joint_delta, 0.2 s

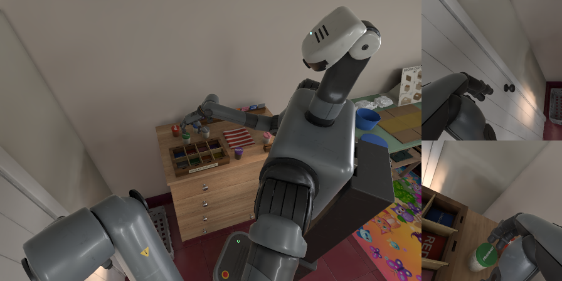R joints 8 25 -11 98 32 -63 -10, 582 -260 100, 2 -1 -100, 91 42 2, 63, tips 17 7 123, 27 86 124, 6 86 124, -13 40 67. L joints -11 60 49 133 76 -101 17, 398 458 457, 0 0 -100, -100 0 0, 96, tips 17 13 122, 29 -106 123, 6 -107 125, -18 -107 121. Torso joints 927. Base. Camera 116 473 920, 30 -63 -72, -89 -45 2

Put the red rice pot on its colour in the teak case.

R575469503402431513583501t500500500i500500500m500500500r500500500 L499499499501500500500500
